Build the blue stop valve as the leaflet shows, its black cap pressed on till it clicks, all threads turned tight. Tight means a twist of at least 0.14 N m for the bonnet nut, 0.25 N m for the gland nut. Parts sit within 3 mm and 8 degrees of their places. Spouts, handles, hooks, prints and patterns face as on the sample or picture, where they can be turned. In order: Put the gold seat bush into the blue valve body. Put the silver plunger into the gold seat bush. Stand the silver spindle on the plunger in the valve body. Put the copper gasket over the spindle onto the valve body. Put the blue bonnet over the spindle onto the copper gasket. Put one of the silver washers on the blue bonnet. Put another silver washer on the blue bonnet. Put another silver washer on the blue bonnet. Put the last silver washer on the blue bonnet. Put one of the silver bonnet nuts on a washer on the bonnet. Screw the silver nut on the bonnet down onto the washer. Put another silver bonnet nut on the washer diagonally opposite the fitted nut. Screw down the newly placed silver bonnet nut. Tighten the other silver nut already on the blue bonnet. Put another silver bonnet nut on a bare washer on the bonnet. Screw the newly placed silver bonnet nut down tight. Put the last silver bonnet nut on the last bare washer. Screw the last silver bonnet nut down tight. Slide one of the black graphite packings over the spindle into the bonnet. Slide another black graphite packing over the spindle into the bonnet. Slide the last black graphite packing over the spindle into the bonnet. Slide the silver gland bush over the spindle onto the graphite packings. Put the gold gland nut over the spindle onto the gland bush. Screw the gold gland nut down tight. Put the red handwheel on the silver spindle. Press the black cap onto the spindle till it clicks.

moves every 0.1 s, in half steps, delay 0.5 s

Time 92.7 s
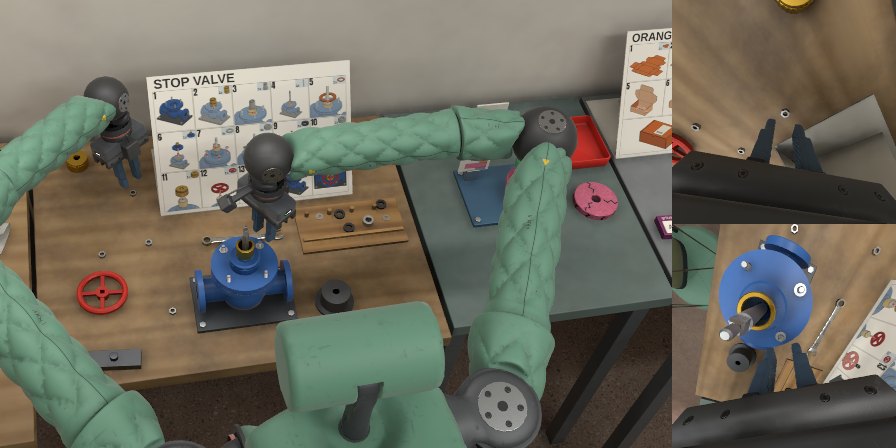C552 R503875532500600500431500572023e630812542 L430903581517598487563500578025e378821471

R561552585502532500500e533532490
R554550574502532500500e529526490
R546548563500532500500
R534542546500530500500
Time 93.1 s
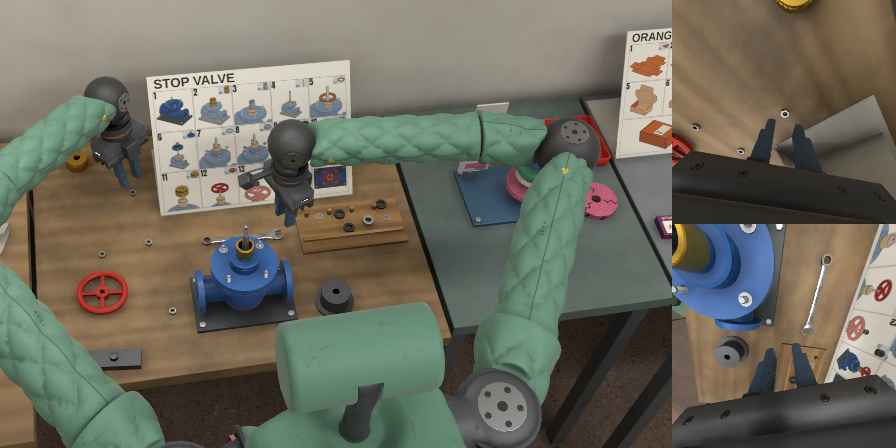C552 R514882548500600499449501586023e642818539 L430903581516598487563500578025e378821471

R522538529502524500500
R512534515502514500500
R504524503
R500512498
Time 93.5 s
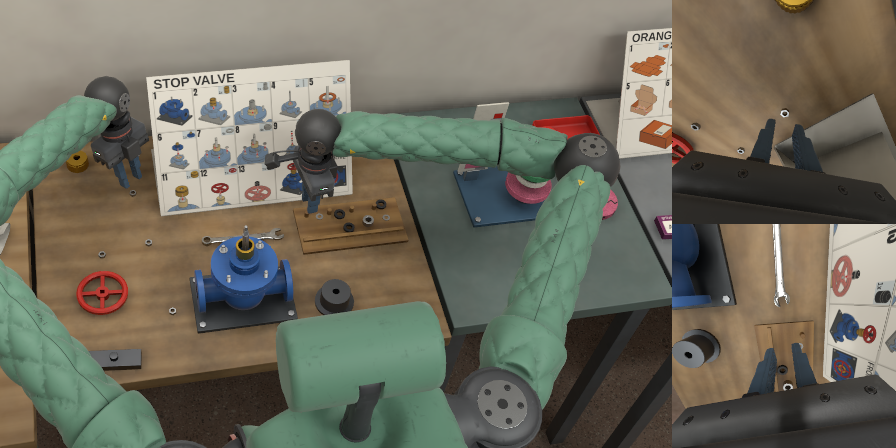C552 R528895567500600499473500596023e650823536 L430903581516598487563500578025e378821471

hold
hold
hold
hold
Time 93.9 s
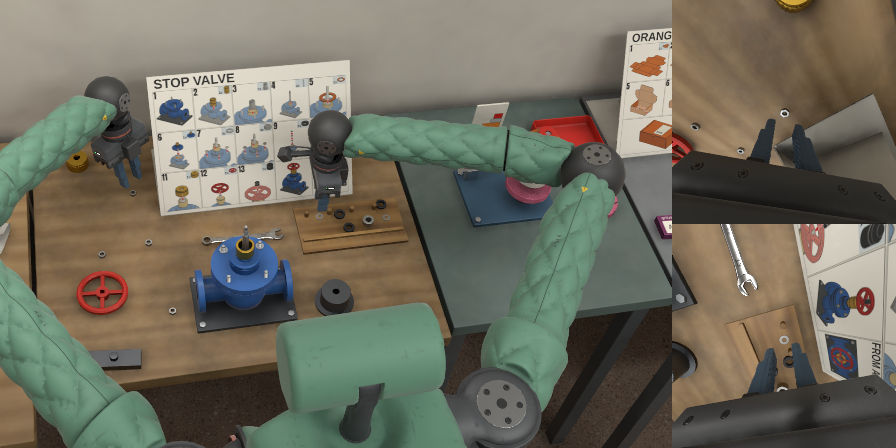C552 R531901571500600500484500599023e651827536 L430903581516598487563500578025e378821471

hold
R498496498
hold
hold
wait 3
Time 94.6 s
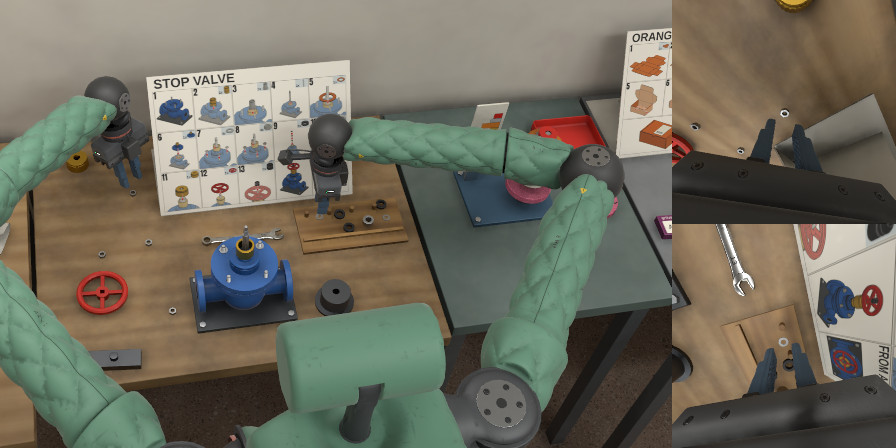C552 R531903571500600500484500599023e651827536 L430903581516598487563500578025e378821471

hold
R500506498e487502508 Le512504515
R500516498
R501528496
R503536496
R502526498
R502516498
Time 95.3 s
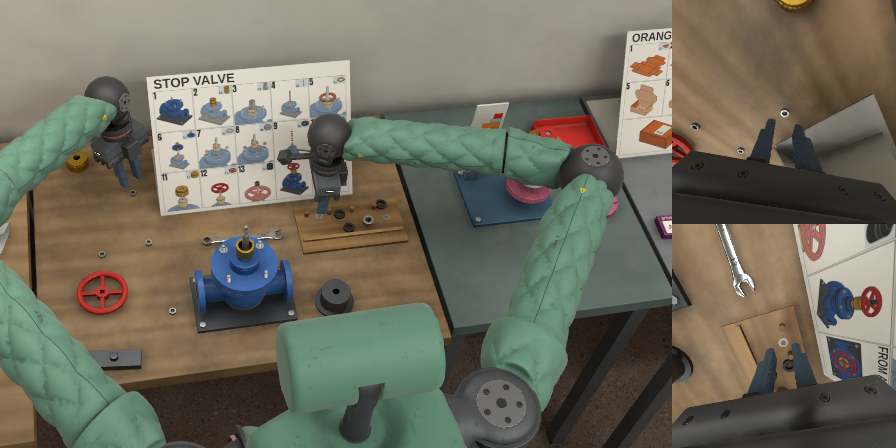C552 R530904571500600500484500599023e651827536 L430903581516598487563500578025e378821471

R499506496
hold
hold
hold
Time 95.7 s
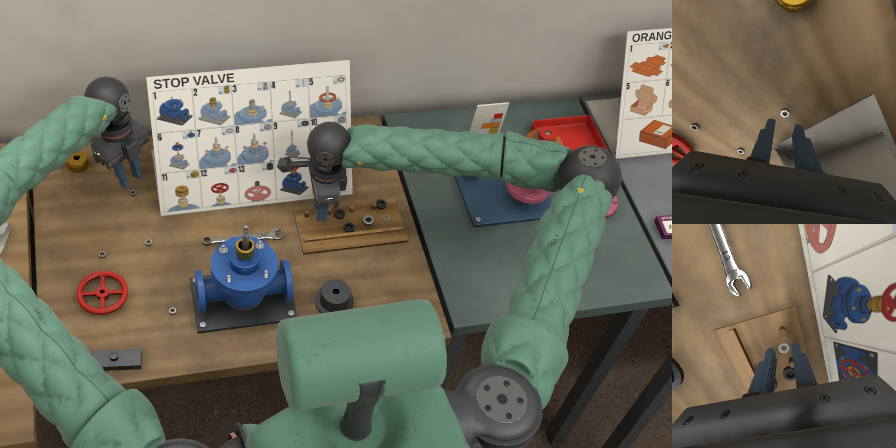C552 R531910571500600500484500599023e650830537 L430903581516598487563500578025e378820471

hold
R502500498
hold
R500502498
R500502500
R500496498
hold
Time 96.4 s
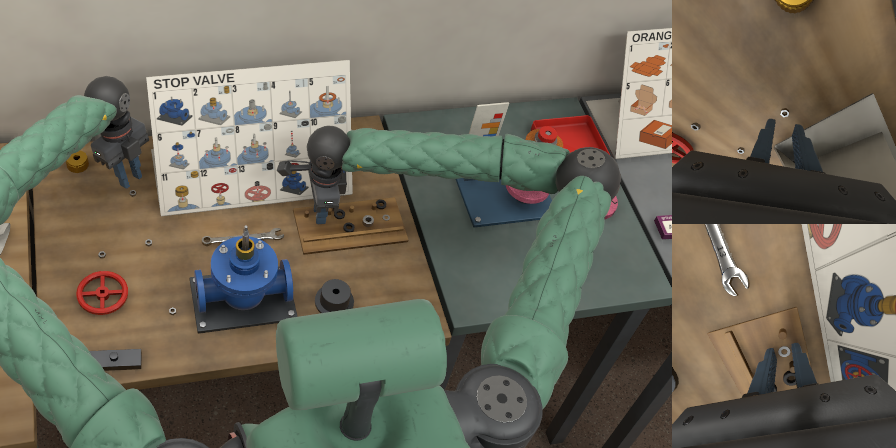C552 R531911571500600500484500599023e650830537 L430903581516598487563500578025e378820471

R500498498
hold
hold
hold
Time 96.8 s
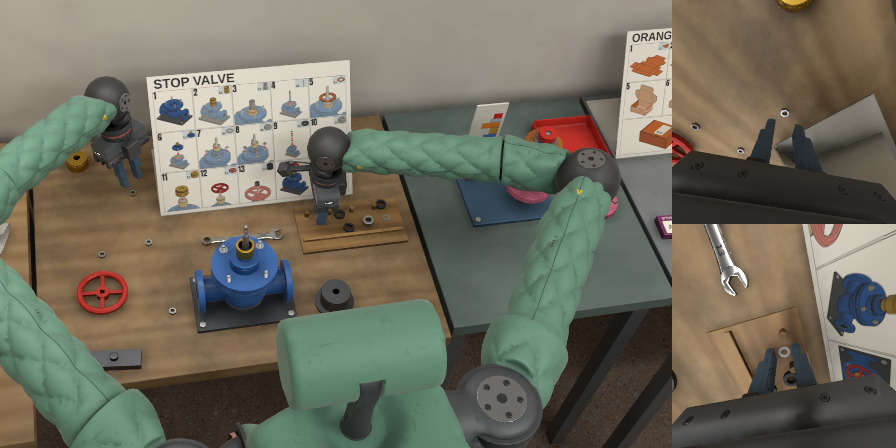C552 R531911571500600500484500599023e650831537 L430903581516598487563500578025e378820471

R500498498500500500487
hold
hold
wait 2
R500498498500502500495
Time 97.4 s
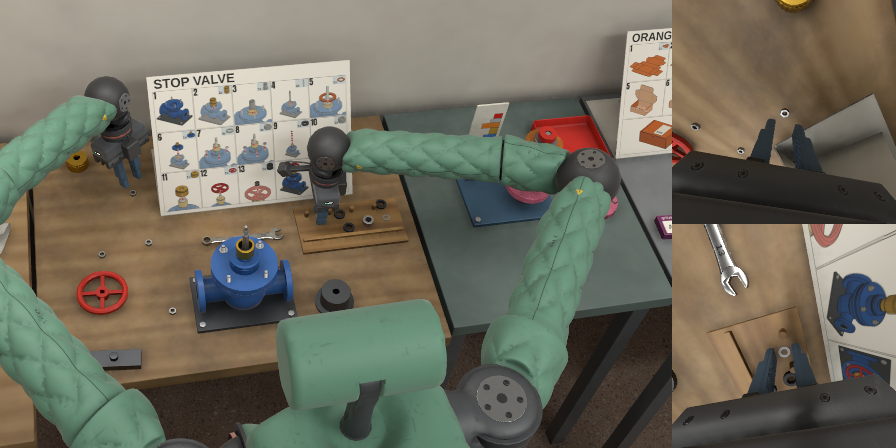C552 R531911571500600500484500599023e650831537 L430903581516598487563500578025e378820471

hold
hold
R500482498
R499464494
R494444483500504500500
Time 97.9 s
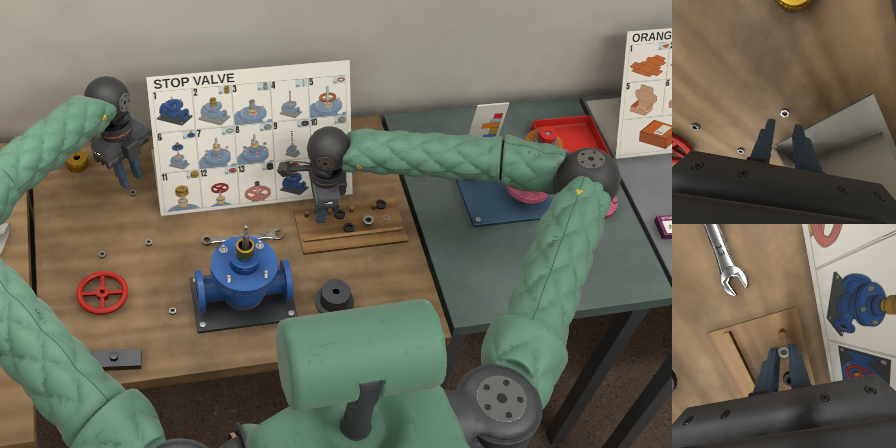C552 R531911571500600500485500599014e650831537 L430903581516598487563500578025e378820471

R486434470500510500500
R478432452500520500500
R472432437500528498500e477472509
R464434422500534498500e469470512
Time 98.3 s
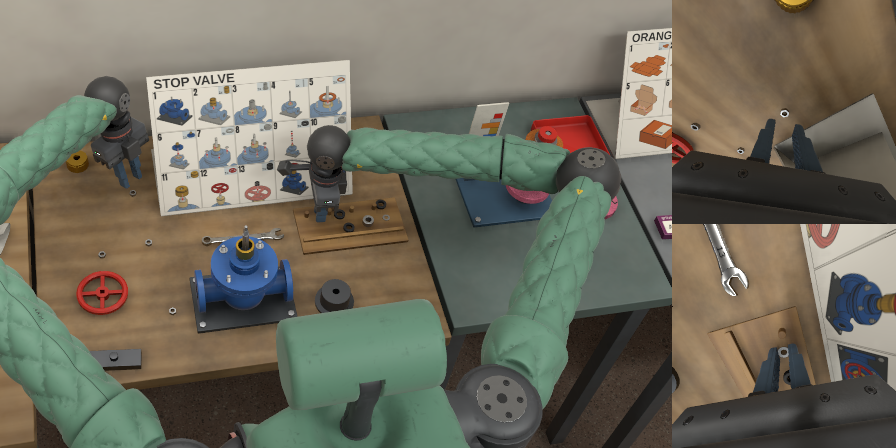C552 R531907570500600500485500599014e651829536 L430903581516598487563500578025e378820471

R458436411500534500500e465470513
R452438397500536500500e460472515
R452442393500538500500e450470517
R449442390498540500500
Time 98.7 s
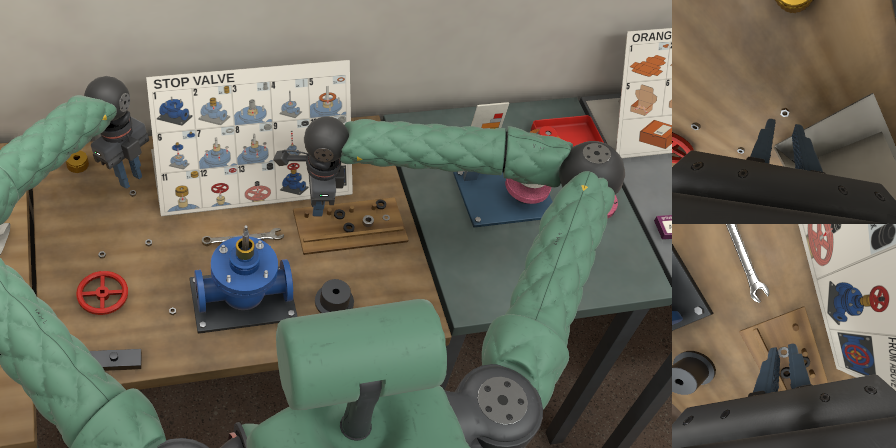C552 R527895562500600500498500600014e650824537 L430903581516598487563500578025e378820471

R450442392498538500500
R452448395498534500500
R457456405500530500500
R463466418500530500500e445474513
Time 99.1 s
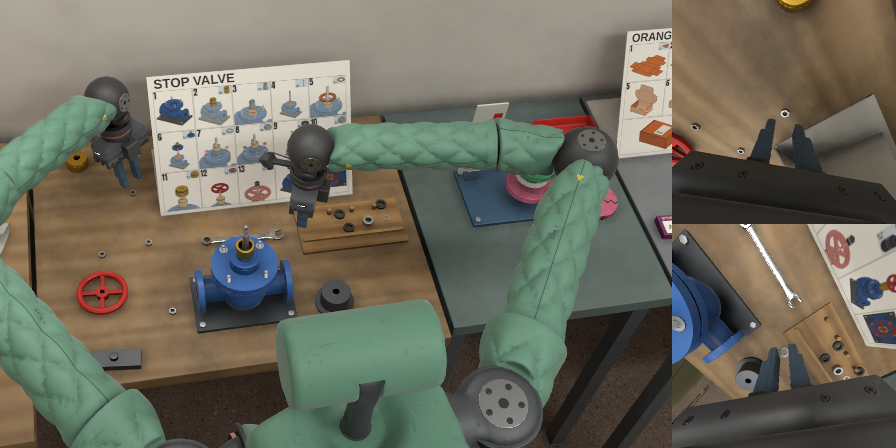C552 R517882539500600501527499596014e643816539 L430903581516598487563500578025e378820471

R471480433500528500500e451478510
R480496452500524500500
R486512468498520500500
R494520483
